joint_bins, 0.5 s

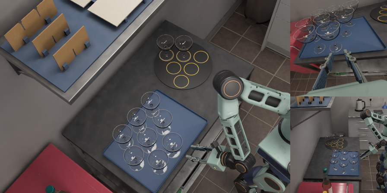R joints -32 59 47 141 53 -88 160, 294 347 70, 75 25 -61, 32 -95 1, 40. Torso joints 434. Camera -47 771 1623, 41 -26 -88, -67 -73 -9

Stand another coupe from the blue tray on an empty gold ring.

128 127 128 128 124 130 125 75 128
